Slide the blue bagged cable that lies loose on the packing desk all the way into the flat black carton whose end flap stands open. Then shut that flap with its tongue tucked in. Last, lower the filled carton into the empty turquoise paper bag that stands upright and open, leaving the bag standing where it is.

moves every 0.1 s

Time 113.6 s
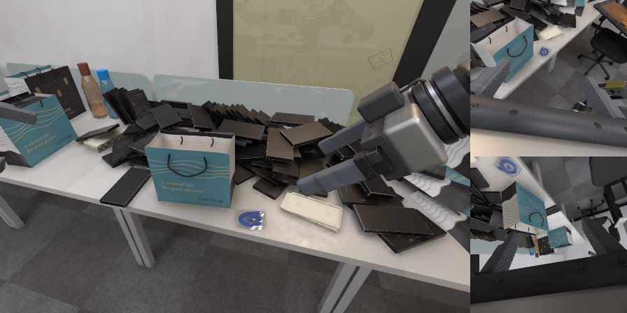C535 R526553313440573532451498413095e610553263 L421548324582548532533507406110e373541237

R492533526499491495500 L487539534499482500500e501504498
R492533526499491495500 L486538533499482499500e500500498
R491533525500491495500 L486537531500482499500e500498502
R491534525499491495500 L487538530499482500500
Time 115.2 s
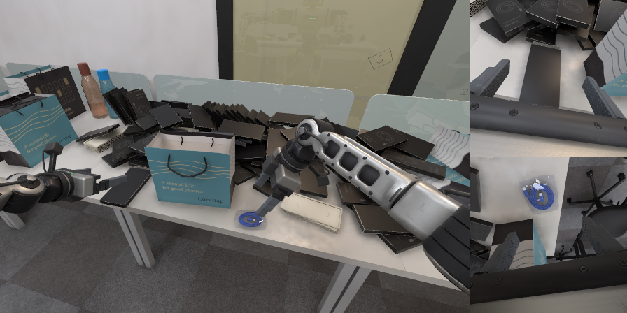C535 R515611354453588503494500400095e568561286 L407610377521550584597500476110e377541274

R500505503 L500505505
hold
hold
R501502500500500500491 L500502500
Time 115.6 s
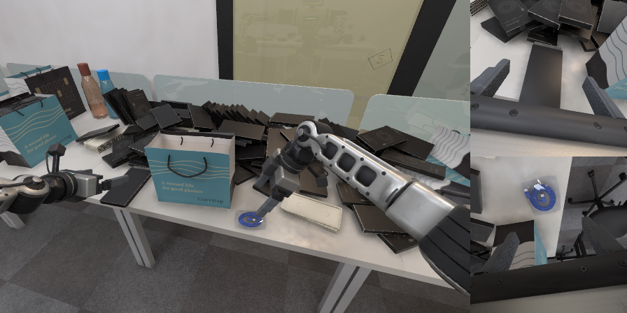C535 R515612355453588503494500400095e567561286 L407611378520550584597500477110e378541276

R501513501 L500512501e503507504
R501525502 L501524502500499500500e506512509
R502533503500501499500 L501534502
R502535503 L501536502
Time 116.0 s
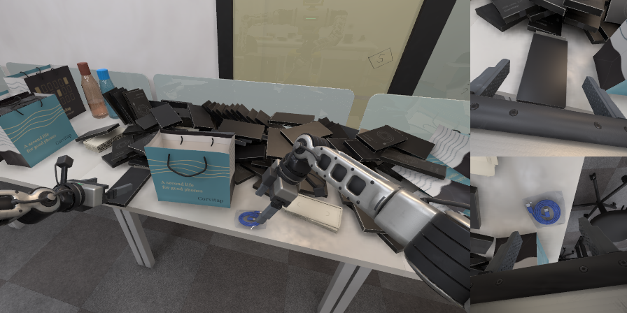C535 R516623356453588503493500400086e563563286 L407622378519550585598500478110e380545279

R501531501500501500500 L501531501
R500522501 L501523500
R500514500 L500514500
R500508500 L500508500
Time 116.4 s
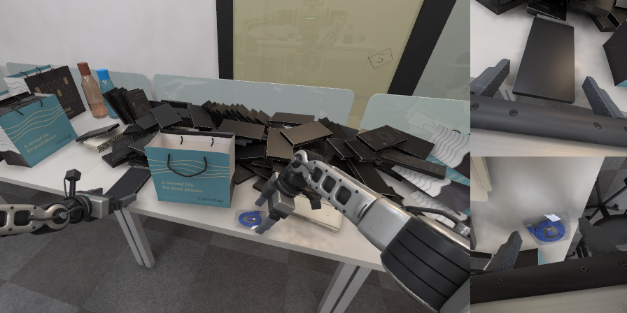C535 R516632356453588503493500400086e557565286 L408631379519550585598500478110e384551284

hold
hold
R500500501
hold
